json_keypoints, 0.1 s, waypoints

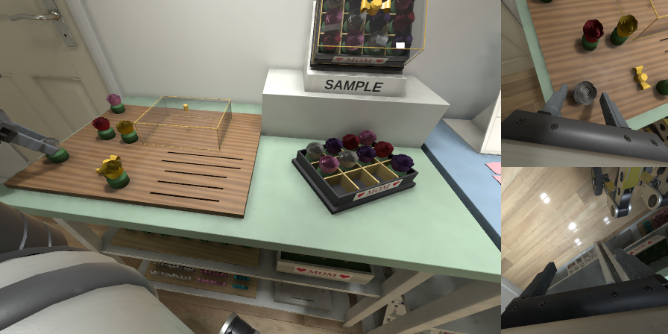R 221 -360 93, 0 0 -100, 0 100 0, 110. L 181 655 64, 50 -6 -87, -11 -99 0, 60. Base. Head 32 42. Camera 110 44 344, 62 39 -68, 53 -85 0
{"right": {"points": [220.6, -359.9, 213.2, 220.6, -424.9, 93.2, 220.5, -294.9, 93.3]}, "left": {"points": [121.1, 662.3, 167.5, 176.2, 615.3, 63.8, 185.4, 694.9, 63.5]}, "base": [0.0, 0.0, 0.000], "head": [0.561, 0.741]}

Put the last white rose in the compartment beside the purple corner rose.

{"right": {"points": [221.3, -359.5, 213.3, 221.3, -424.4, 93.3, 221.2, -294.4, 93.4]}, "left": {"points": [121.2, 662.2, 168.2, 178.4, 635.0, 64.3, 183.1, 675.0, 64.2]}, "base": [-0.3, 0.0, 0.000], "head": [0.558, 0.740]}
